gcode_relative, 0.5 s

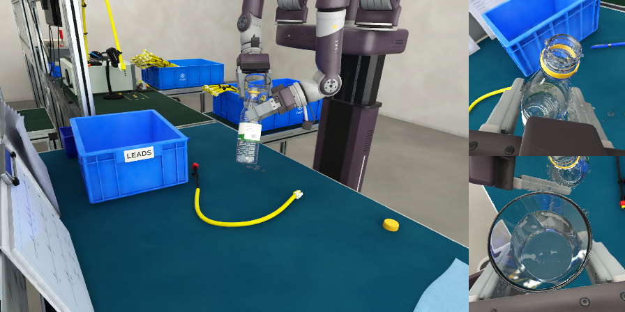R 406 45 209, 16 42 -89, 94 -35 0, 79. L 490 141 172, 75 -48 -46, -65 -65 -38, 57. Camera 1021 817 425, -53 -75 -40, -83 56 3

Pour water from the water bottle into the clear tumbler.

T1 G91 G1 X-28.2 Y-8.7 Z-66.5 A13.1 B-5.2 C-1.1 S68.6
T2 G91 G1 X-0.2 Y-0.3 Z0.1 A0.0 B0.0 C0.0 S44.6
